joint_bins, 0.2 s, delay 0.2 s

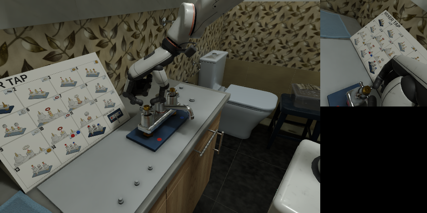R joints -6 11 113 35 39 -83, 604 160 133, 1 1 -100, 70 71 1, 8, tips 25 45 154, 25 88 156, 9 61 105, -14 57 93, -30 55 84. Torso joints 520. Base. Camera 192 515 453, 60 -61 -52, -72 -69 -2

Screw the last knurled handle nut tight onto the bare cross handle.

122 122 136 129 123 133 15 128 128 128 128 128 128 128 128 128 128 128 128 128 128 128 128 128 128 128
